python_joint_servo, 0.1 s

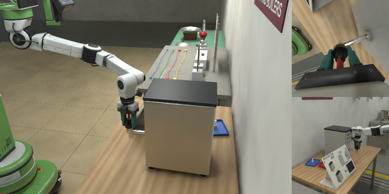R joints -15 75 90 48 -78 -80 70, 940 -143 184, 0 0 -100, 97 -24 0, 44. Torso joints 548. Base. Camera 1297 -1212 888, -22 87 -44, 97 23 -3
arm.servo_j([-0.270, 1.306, 1.565, 0.841, -1.367, -1.396, 1.229])
arm.gripper.move(0.044)
torso.move(0.548)
base.move(0.000, 0.000, 0.000)

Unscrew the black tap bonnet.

arm.servo_j([-0.273, 1.299, 1.546, 0.843, -1.348, -1.406, 0.986])
arm.gripper.move(0.034)
